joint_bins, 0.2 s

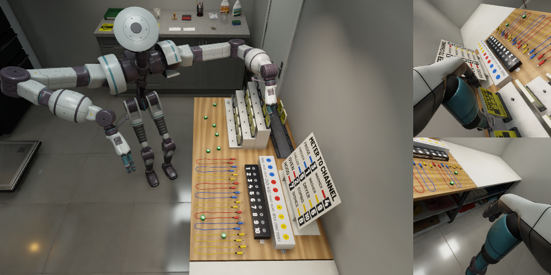R joints -4 115 22 135 64 -52 72, 579 -308 1097, 0 0 -100, 100 0 0, 119, tips 21 -14 152, 30 130 154, 6 130 155. L joints 93 84 -61 99 90 -61 -19, 688 573 1137, 12 18 -98, -87 50 -1, 48, tips 22 -12 153, 20 -104 154, 9 -56 78. Torso joints 485. Base. Camera 1521 -386 2194, -58 35 -73, 51 86 1

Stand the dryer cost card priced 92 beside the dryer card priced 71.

128 128 128 128 128 128 128 255 128 128 128 128 128 128 128 128 128 131 127 131 127 129 122 128 108 128 131 128 128 125 128 128 128 128 128 128 128 128
